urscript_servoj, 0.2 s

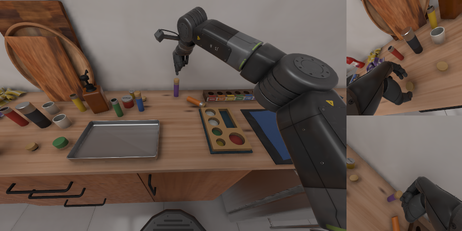R joints 113 7 -87 49 -101 72 -148, 690 -19 161, -1 0 -100, 98 20 -1, 0, tips 21 44 80, 17 48 125, 6 44 74, -10 40 66, -22 39 60. L joints 95 110 -79 93 93 -62 -2, 343 656 52, -1 -1 -100, -97 -25 1, 44, tips 15 -17 124, 24 -75 125, 6 -76 125, -10 -40 66, -21 -40 60. Torso joints 205. Base. Head 0 37. Camera 145 3 410, 71 0 -71, 0 -100 0
servoj([1.9688, 0.1260, -1.5166, 0.8569, -1.7590, 1.2580, -2.5791]) # right
rq_move(255) # right
set_thumb([0.021, 0.044, 0.080]) # right
set_index([0.017, 0.048, 0.125]) # right
set_middle([0.006, 0.044, 0.074]) # right
set_ring([-0.010, 0.040, 0.066]) # right
set_little([-0.022, 0.039, 0.060]) # right
servoj([1.6542, 1.9126, -1.3732, 1.6229, 1.6169, -1.0817, -0.0337]) # left
rq_move(139) # left
set_thumb([0.015, -0.017, 0.124]) # left
set_index([0.024, -0.075, 0.125]) # left
set_middle([0.006, -0.076, 0.125]) # left
set_ring([-0.010, -0.040, 0.066]) # left
set_little([-0.021, -0.040, 0.060]) # left
set_torso([0.205])
set_base([0.000, 0.000, 0.0000])
set_head([0.0000, 0.6498])

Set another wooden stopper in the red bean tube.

set_middle([0.006, 0.043, 0.075]) # right
servoj([1.6457, 1.9214, -1.4083, 1.6310, 1.6197, -1.0381, -0.0355]) # left
rq_move(140) # left
set_thumb([0.015, -0.018, 0.124]) # left
set_index([0.024, -0.077, 0.125]) # left
set_little([-0.021, -0.039, 0.060]) # left
set_base([0.000, 0.000, 0.0001])
